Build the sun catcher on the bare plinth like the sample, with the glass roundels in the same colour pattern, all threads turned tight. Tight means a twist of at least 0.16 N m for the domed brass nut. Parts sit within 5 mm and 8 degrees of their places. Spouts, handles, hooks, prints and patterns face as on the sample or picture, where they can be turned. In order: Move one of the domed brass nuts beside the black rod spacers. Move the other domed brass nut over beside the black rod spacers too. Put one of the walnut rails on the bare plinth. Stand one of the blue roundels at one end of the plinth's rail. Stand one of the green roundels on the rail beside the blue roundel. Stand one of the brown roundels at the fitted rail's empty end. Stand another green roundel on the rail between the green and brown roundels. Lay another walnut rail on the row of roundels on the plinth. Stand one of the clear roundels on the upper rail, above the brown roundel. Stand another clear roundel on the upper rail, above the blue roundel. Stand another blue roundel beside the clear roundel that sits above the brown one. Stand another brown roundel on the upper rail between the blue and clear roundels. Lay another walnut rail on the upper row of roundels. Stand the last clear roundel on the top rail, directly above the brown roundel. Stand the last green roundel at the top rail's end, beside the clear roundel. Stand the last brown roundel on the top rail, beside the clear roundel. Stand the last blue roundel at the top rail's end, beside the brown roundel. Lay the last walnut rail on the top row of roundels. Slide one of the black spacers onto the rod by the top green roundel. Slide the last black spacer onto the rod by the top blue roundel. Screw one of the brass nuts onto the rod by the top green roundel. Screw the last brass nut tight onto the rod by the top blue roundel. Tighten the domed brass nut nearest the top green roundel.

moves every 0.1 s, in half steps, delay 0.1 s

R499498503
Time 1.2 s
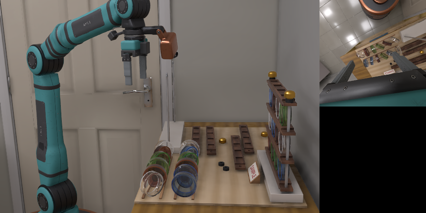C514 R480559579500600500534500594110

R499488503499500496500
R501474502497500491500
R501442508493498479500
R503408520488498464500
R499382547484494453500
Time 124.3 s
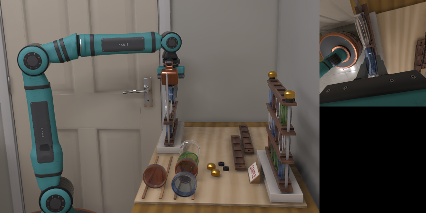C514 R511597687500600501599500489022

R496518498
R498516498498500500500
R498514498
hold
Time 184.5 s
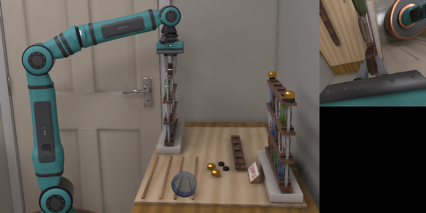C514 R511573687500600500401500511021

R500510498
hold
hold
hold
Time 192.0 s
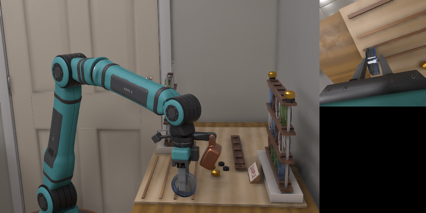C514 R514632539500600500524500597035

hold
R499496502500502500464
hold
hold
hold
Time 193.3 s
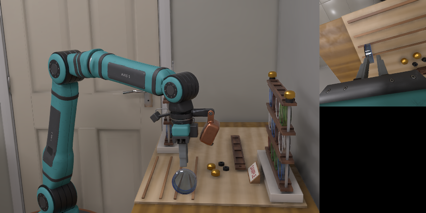C514 R515613552504600499513501599006

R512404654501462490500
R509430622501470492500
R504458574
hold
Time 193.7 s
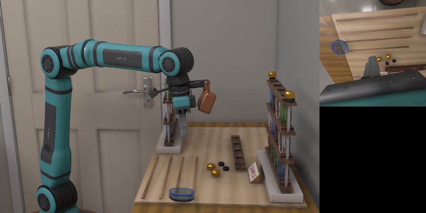C514 R517600573508600500495501600000

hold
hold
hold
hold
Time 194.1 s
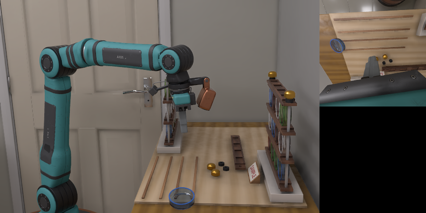C514 R517600574508600501494500600000

hold
R497504490498490502540
R493510476498478506540
R489524447497454514540
R486538420494432522540
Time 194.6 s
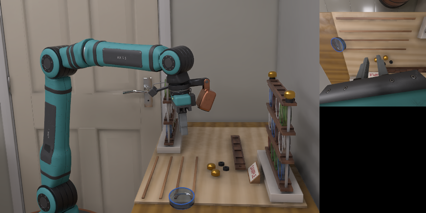C514 R516602570506600500484501599041

R485550394490412527540
R486556376486400529524
R484560370480392528500
R484564370476390525500
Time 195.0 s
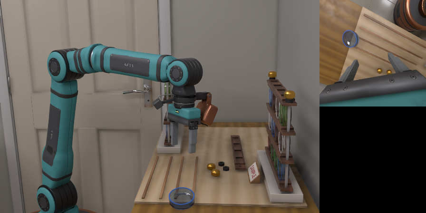C514 R514611551492599493436500577085

R484572378471390520500
R484580388469394517500
R488594415473412513500
R492598442479438507500
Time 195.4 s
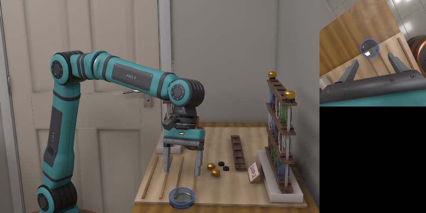C514 R512624532492596473404500528085

R495588470487466504500
R498568490494484499500
R498538500
R498516502
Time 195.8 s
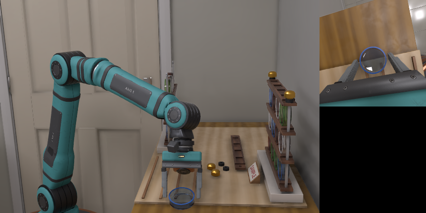C514 R511637528496594467401500513085

hold
hold
hold
hold
R499496504500500500460
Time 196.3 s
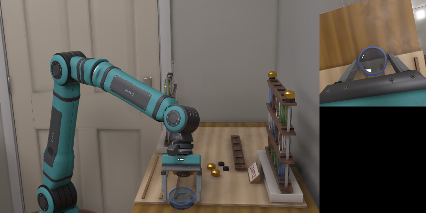C514 R511638528496594467401500513085

R499496504500500500460
R498496502500500500460
R500498502498500500490
R500498502498500500490
R500496502500500500490
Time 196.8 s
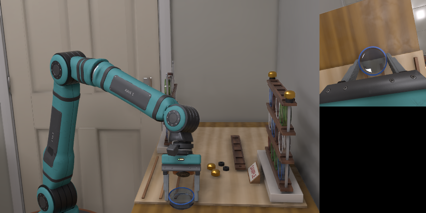C514 R511638528496594466401500513074

R498490502
R498476502
R499458510506500499500
R501440522518500498500
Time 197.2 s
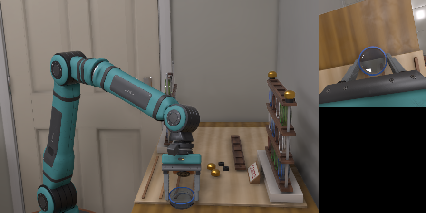C514 R511636528496594467401500513074

R506438546542500495500
R510442575569500491500
R516454603591500488500
R518464623605500486500
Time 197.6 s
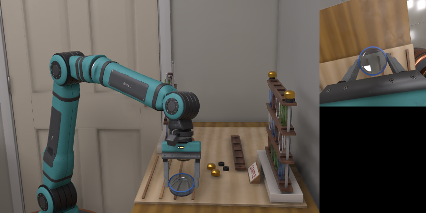C514 R512627536499600490401500513074

R520476634613500485500
R521486636615500484500
R519498625611500485500
R517508607599500486500
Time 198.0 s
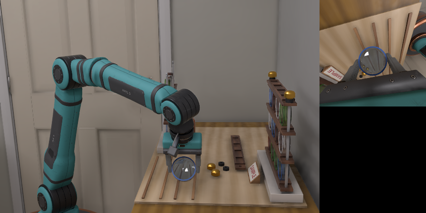C514 R516624557507587549401500514074

R511520577575500490500
R506528548548500494500
R501526524
hold
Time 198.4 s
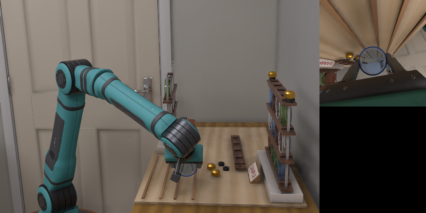C514 R518628569511560579401500513074

R499506504
hold
hold
R498500502
R498504502
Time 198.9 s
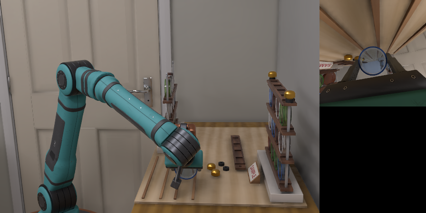C514 R518629569511559580401500513074

R498506502
R500508502
R500508502
R498510502
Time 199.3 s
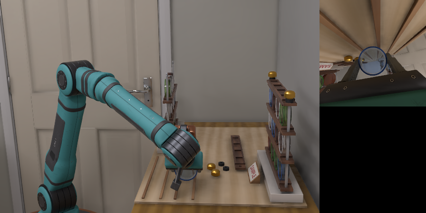C514 R518631569511559580401500513074

R498496502
hold
hold
hold
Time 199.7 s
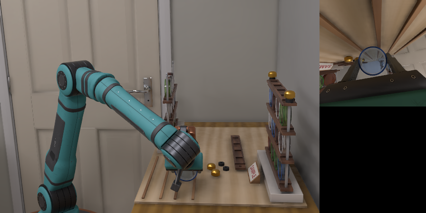C514 R518631569511559580401500513074

hold
hold
R498498502500500500511
hold
hold
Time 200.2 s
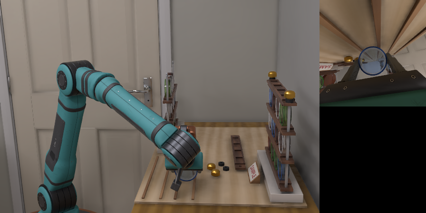C514 R517631569511559580401500513085

hold
R499496504
R499484504
R501470504
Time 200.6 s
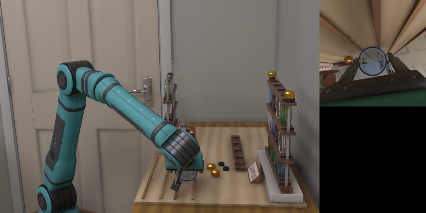C514 R517631569511559580401500513085

R503448504490516501500
R505432507478536505500
R505428509463560512500
R504436509455580518500
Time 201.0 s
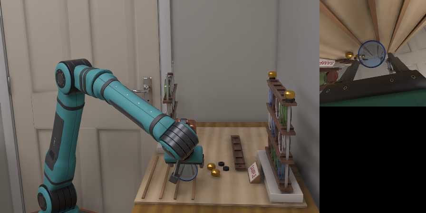C514 R518623570518564575403499524085

R505454503449592526500
R503472497451598532500
R502486492455598538500
R500494487459600545500
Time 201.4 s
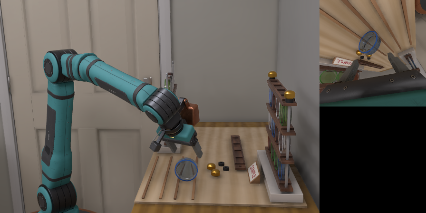C514 R519616570535584541427498568085

R497496489466600551500
R494492491474598555500
R493488496482592554500
R492490499490584549500
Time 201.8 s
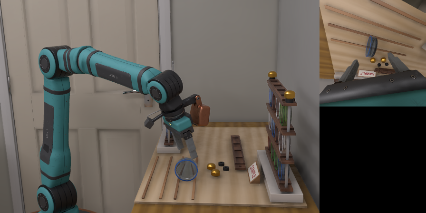C514 R518616568522597508474498597085

R493496503494566540500
R494506504496546528500
R496508504
R496506504499510506500
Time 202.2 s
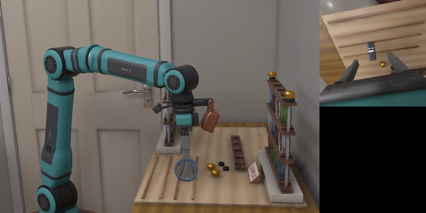C514 R518616568502600500510500599085

hold
hold
hold
R500514500500502500460
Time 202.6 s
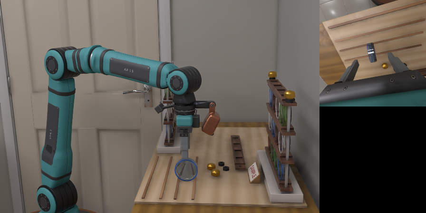C514 R517616569500600500513500599085

R500532500500504500460
R498558500500506500461
R498570500
R498570502
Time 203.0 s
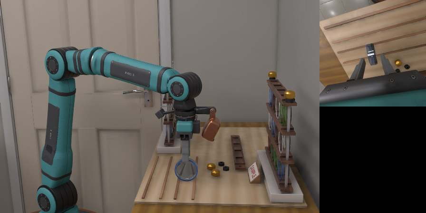C514 R517624568500600500515500599036

R498556502
R498536502
hold
hold
